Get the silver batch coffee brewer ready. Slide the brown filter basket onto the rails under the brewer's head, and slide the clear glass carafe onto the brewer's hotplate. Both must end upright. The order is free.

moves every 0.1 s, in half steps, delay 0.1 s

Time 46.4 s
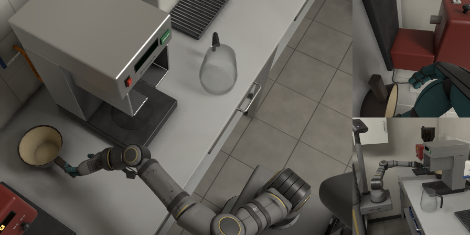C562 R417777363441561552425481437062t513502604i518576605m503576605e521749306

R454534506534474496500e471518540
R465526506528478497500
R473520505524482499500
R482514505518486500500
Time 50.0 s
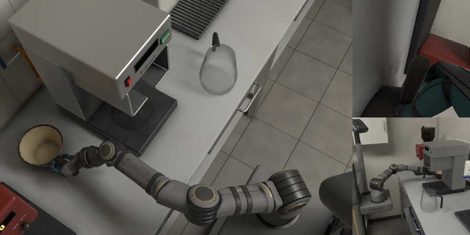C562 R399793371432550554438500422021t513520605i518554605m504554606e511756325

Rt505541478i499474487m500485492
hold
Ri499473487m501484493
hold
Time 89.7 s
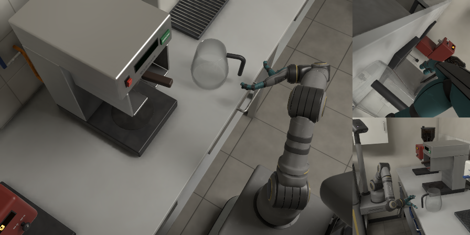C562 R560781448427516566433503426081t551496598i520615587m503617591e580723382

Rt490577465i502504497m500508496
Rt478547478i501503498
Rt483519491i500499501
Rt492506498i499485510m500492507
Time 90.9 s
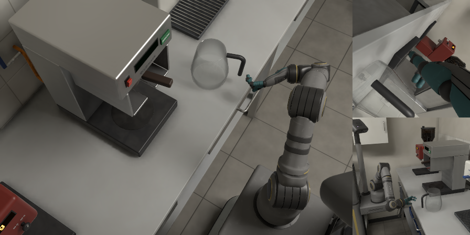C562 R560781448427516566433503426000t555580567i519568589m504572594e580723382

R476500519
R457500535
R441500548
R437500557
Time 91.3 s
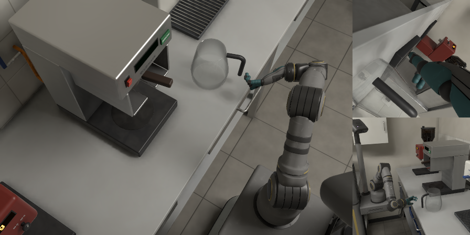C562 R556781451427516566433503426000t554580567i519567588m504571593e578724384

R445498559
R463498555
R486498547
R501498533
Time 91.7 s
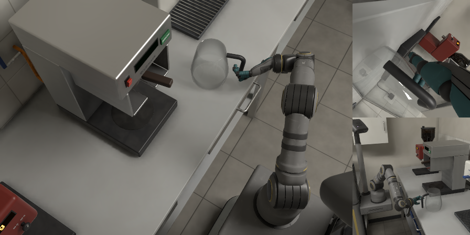C562 R548781461427516566434503425000t554580567i519567588m504571593e576728388

R505500520
hold
hold
hold
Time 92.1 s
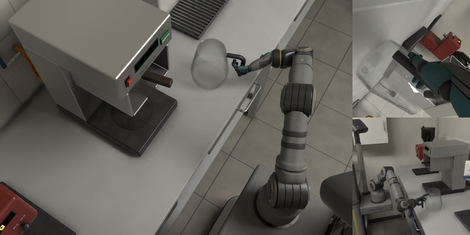C562 R549781464427516566433503426000t554580567i519567588m504571593e577730389

Ri500493497m500493497
Ri500489494m500488494
Ri500489494m500488493
Ri500491493m500489492
Ri500492492m500491492
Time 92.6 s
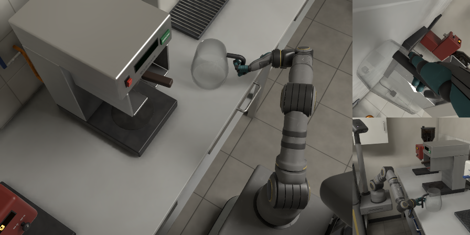C562 R549781464427516566433503426000t554580567i519556582m504559587e577730389

Ri500493492m500492491
Ri500501501m500493491
Rm500495491
Rm500494490
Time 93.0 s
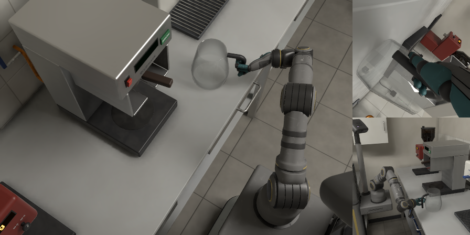C562 R548781464427516566433503426000t554580567i519551577m504549576e577730389

Rm500494490
Rm500494490
Ri500498498m500500499
Rt498501500i500497497m500500498
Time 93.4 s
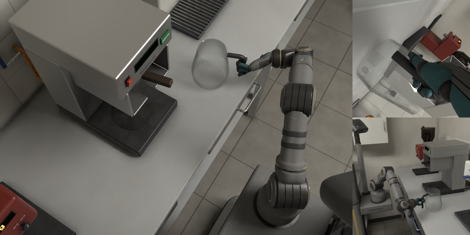C562 R548781464427516566433503426000t554580567i519554579m504542564e577730389

Ri500496496m500500497
Ri499495495
Ri499495493m500499495
Rt501500500i500495493m500500495
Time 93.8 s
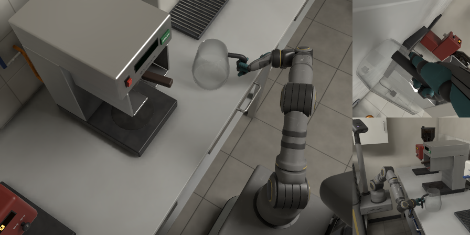C562 R548781464427516566433503426000t553581567i518549575m504542562e577730389

Ri501496494m500500494
Ri500497494m500500494
Ri500497494m500500495
Ri500497494m500501495
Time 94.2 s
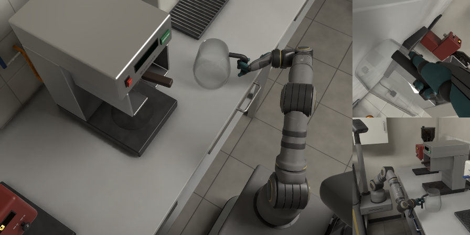C562 R549781464427516566433503426000t555581566i519544568m504541556e577730389

Ri500498494m500501495
Ri500498494m500501495
Ri500499494m500501495
Ri500499494m500501495
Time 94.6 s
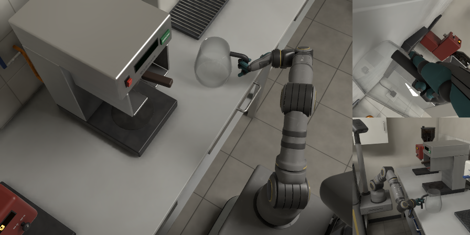C562 R549781464427516566433503425000t555581566i519540563m504540553e577730389

Ri500499494m500502495
Ri500499494
Ri500500494m500502495
Ri501500494
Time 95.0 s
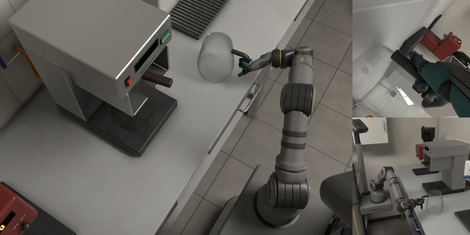C562 R549781464427516566433503425000t555581566i518538558m504539550e577730389

Ri501500494m500502496
Rm500502496
Ri500501495m500502496
Ri500501495
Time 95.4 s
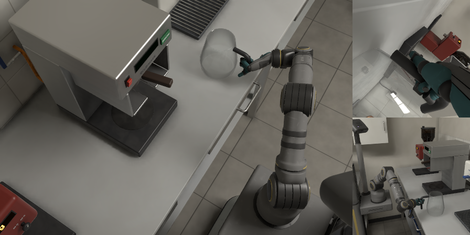C562 R549781464427516566433503426000t555581566i519536554m505538547e577730389

Ri500501495
Ri500501495
Ri500501495
hold
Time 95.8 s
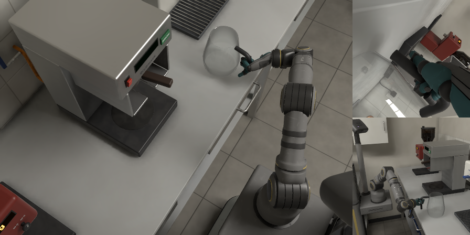C562 R549781464427516566433503426000t555581566i519535552m505537545e577730389

hold
hold
hold
R499496498
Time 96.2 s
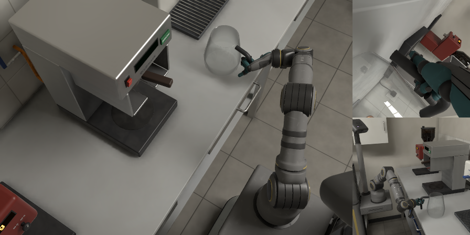C562 R549781464427516566433503426000t555581566i519535551m505537544e577730389

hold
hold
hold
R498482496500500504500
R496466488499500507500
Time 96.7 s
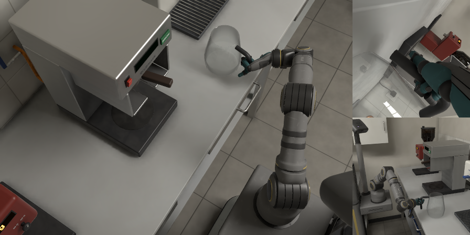C562 R548780464427516566433503426000t555581565i519535551m505537544e577730389

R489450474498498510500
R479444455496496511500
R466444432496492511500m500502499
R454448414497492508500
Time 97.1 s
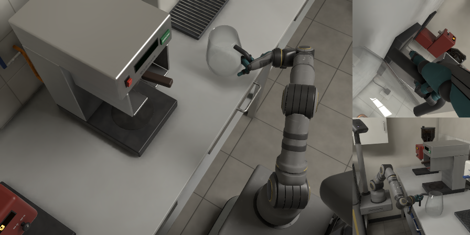C562 R546772458425514565434498425000t554582565i519534549m505537545e576724384

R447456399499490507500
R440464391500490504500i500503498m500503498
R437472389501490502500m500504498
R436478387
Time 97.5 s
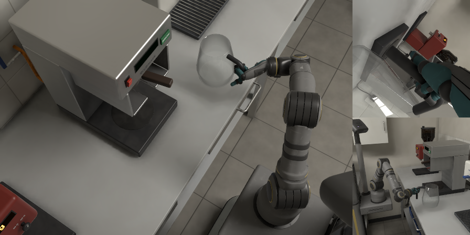C562 R537766441422512562438496422000t554582565i519534549m505537546e573715371

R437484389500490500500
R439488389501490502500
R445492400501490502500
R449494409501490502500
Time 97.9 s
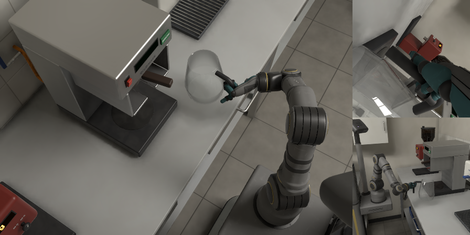C562 R527764424420512558441495419000t554582565i519534549m505537545e573709357

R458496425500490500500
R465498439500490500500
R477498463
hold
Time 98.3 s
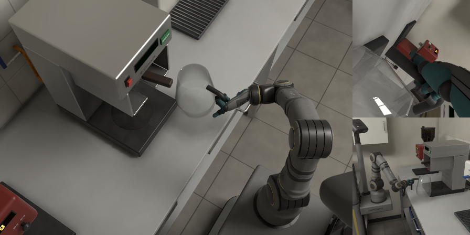C562 R521764413417513554445495417000t554582565i519534549m505537545e573707349

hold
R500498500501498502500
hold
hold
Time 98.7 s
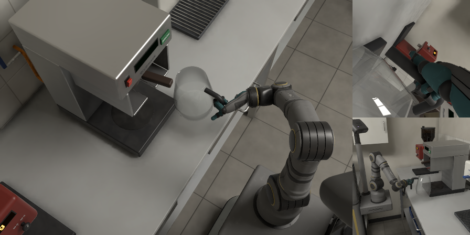C562 R520764412416512553446495416000t554582565i519534549m505537545e573707349

hold
R478498500503498505500
R452500498502496513500
R422500497502494517500
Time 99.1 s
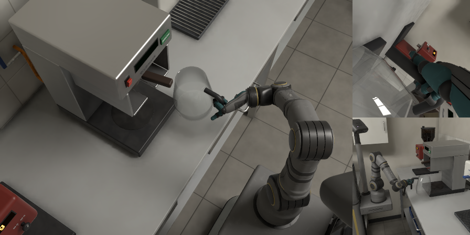C562 R518764412416510553447495416000t554582565i519534549m505537545e573707350

R403502495502492517500
R392502494502490513500
R386502493501488506500
R384504492502488504500
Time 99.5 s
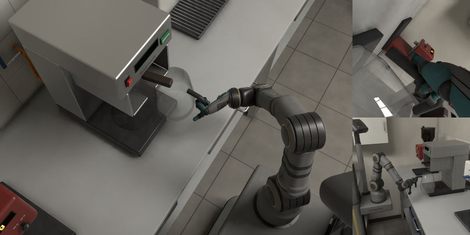C562 R501764411412504548452492413000t554582565i519534549m505537545e568709356

R386506493501490502500
R394510495
R402512498
R414512499
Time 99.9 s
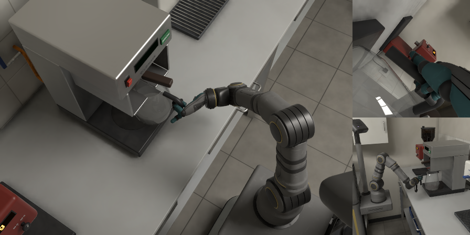C562 R484766410410504544456491411000t554582565i519534549m505537545e563711361

R423512499
R436510499
R449508497
R468504498
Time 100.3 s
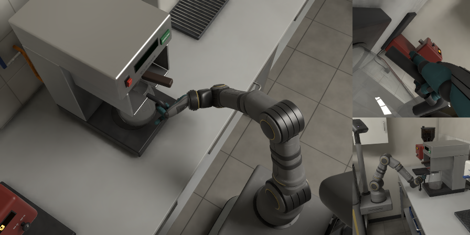C562 R472768410410504544456491411000t554582565i519534549m505537545e558713364

hold
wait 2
R498498501
hold
hold
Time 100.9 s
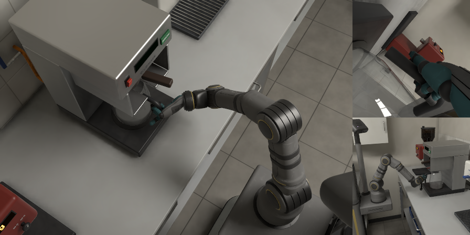C562 R471768410410504544455492411000t554582566i518534549m504537545e558714365

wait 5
Ri501502495m500503495
R500500500500500500500i500501500m500500499
Ri500504518m500500519
Rt500499501i500521536m500514541
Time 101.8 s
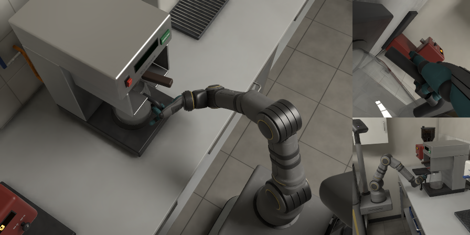C562 R471768410410505544455492411000t554581566i519533549m505536545e558714365

Ri501531535m499534545
Rt500499501i501538523m500537531
Ri501521508m500525512
Ri500508502m500510502
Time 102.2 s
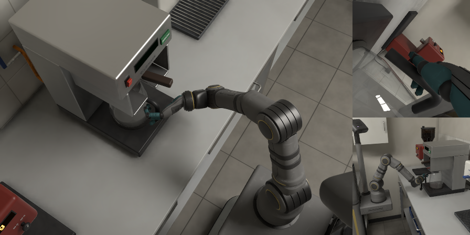C562 R471768410410504544455492411000t554581567i519565588m504566592e558714365

hold
Ri500499500
hold
hold
hold
Rt501499500
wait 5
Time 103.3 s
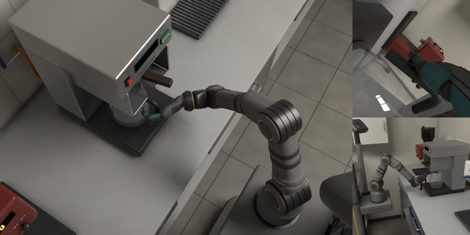C562 R471768410411504544455492411000t554580567i519568588m504571593e558714365

R506500495
R520502483500498500500
R543502469
R566502458t500501500
R586496449
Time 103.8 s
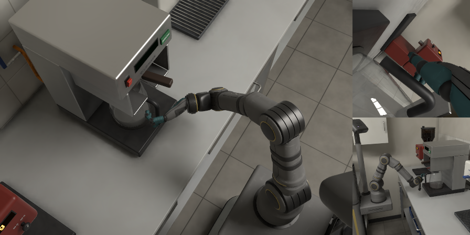C562 R476768406410504544456492411000t555580567i519568588m504571593e560712361

R600488445
R599480443
R590474448
R573472454
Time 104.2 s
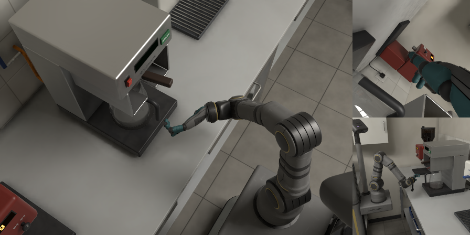C562 R492766397410504544456492411000t555581567i519568588m504571593e568708350

R560472463
R543478474
hold
hold
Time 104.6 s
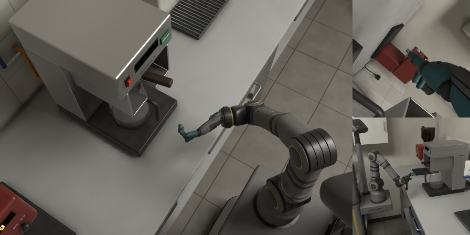C562 R500762392410504544456492411000t554581567i519568588m504571593e573707341

hold
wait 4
R499502503
hold
hold
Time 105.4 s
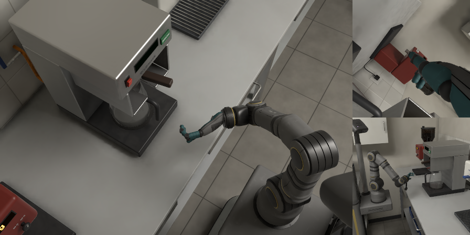C562 R500762392410504544456492411000t554581567i519568588m504571593e573707341

hold
hold
hold
hold
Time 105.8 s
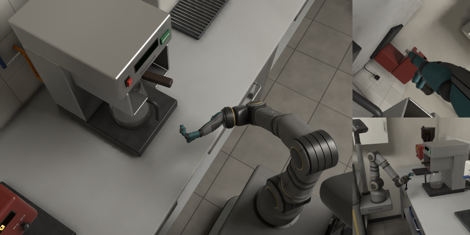C562 R500762392410504544456492411000t554581567i519568588m504571593e573707341

hold
hold
hold
hold
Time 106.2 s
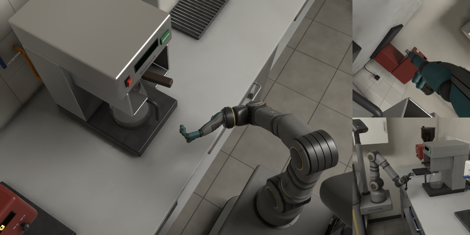C562 R500762392410504544456492411000t554581567i519568588m504571593e573707341

done
